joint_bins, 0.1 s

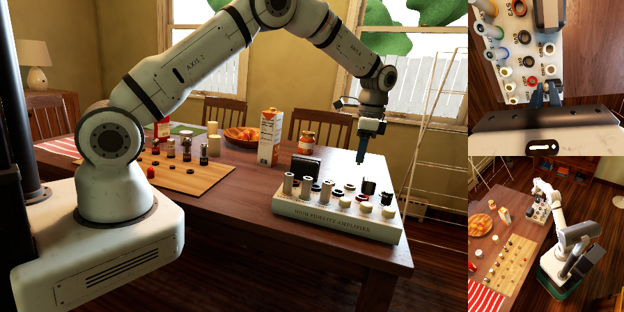R joints 21 45 72 0 64 45, 673 -230 159, 0 1 -100, 91 41 0, 11. Torso joints 437. Base. Camera -117 -536 400, 65 69 -32, 74 -67 6

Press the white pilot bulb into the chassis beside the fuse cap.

131 141 107 128 136 125 0 128 128 128 128
